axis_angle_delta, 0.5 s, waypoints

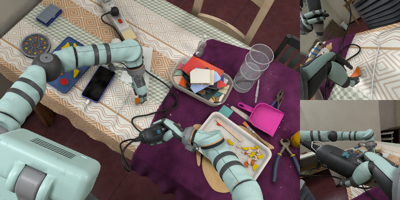R 445 -24 154, -74 49 -47, 51 86 10, 13, tips 11 14 106, 21 47 104, 5 33 91. L 580 127 22, 0 0 -100, 39 92 0, 16, tips 12 -19 104, 13 -60 106, 5 -37 62. Base. Camera 126 -202 1155, 38 23 -90, 63 -77 7

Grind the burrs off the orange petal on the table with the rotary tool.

right position: 0.0 0.0 0.1; rotation: -0.78 -0.63 -0.02 0.2; gripper: 0.0; thumb: 0.4 1.4 -0.1; index: -0.4 -1.4 -0.6; middle: 0.1 -0.4 -0.4
left position: -0.1 0.0 0.9; rotation: -0.22 0.28 -0.93 0.1; gripper: 1.7; thumb: 0.0 0.0 0.0; index: 0.0 0.0 0.0; middle: 0.0 0.0 0.0
base: 0.0 0.0 0.0
